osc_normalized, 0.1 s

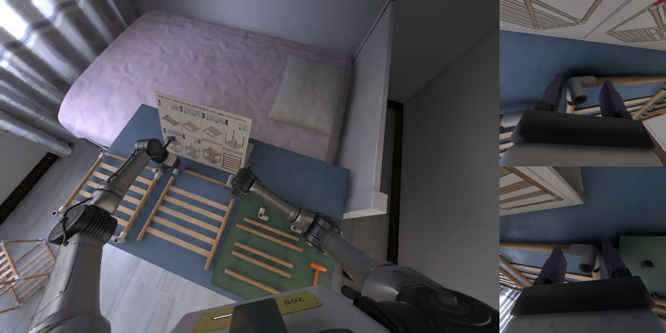R 414 26 28, 14 26 -96, -47 -83 -29, 60. L 563 283 30, -15 -27 -95, -47 -83 31, 60. Base. Camera 215 -10 784, 36 -6 -93, -17 -98 0

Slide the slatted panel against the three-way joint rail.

[-0.001, -0.007, 0.094, -0.013, 0.002, 0.014, 0.15, -0.005, 0.007, 0.087, 0.000, -0.002, -0.013, -0.79, 0.000, 0.000, 0.000]
